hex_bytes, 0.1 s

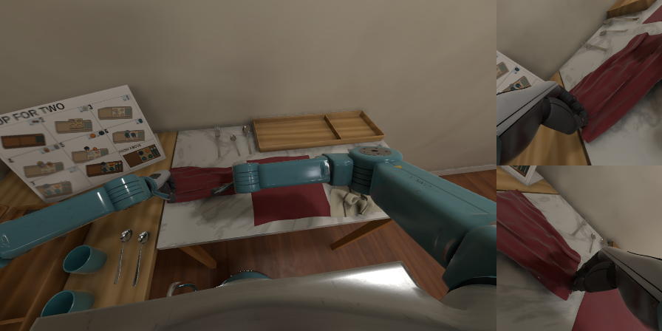R -32 531 324, 0 100 0, -13 0 99, 0, tips 15 43 126, 22 51 126, 6 50 127. L -277 532 290, 0 100 1, 13 1 -99, 0, tips 15 -43 123, 22 -52 125, 5 -51 124. Base. Camera 1401, 0 79 61, 100 0 0

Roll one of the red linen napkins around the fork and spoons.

80C819817800800800FFF8008008008008008008008008008057EE81A800800800FFF800800800800800800800800800800800800
